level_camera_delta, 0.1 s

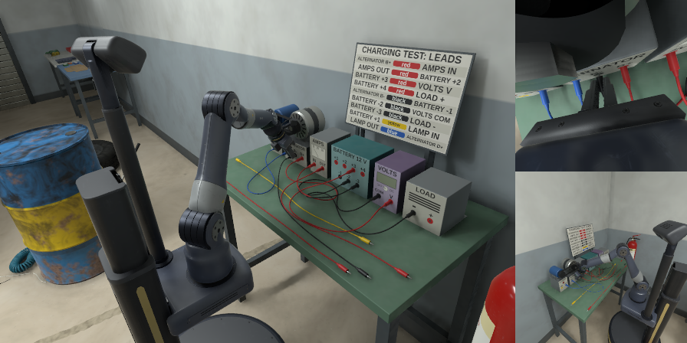R 79 673 1341, 41 87 27, 56 0 -83, 11. Base. Camera 723, -5 48 87, 100 10 0

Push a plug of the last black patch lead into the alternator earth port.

R508499505501500499489 B500500500
